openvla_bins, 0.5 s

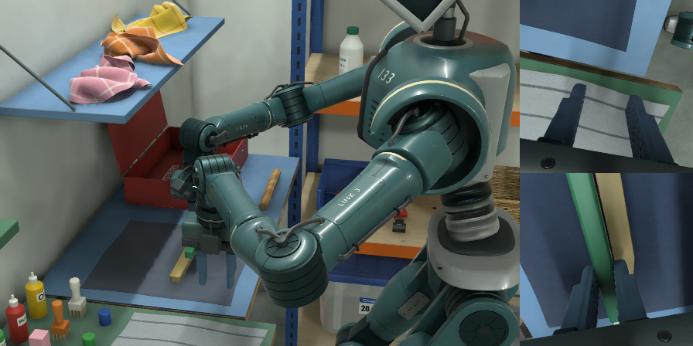R -124 114 1511, -1 91 42, -98 -9 16, 16. L -77 189 1292, -1 91 42, 98 9 -17, 39. Base. Camera 799, 0 -91 -42

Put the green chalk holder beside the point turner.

117 140 112 128 129 127 24 128 128 128 128 128 128 91 128 128 128
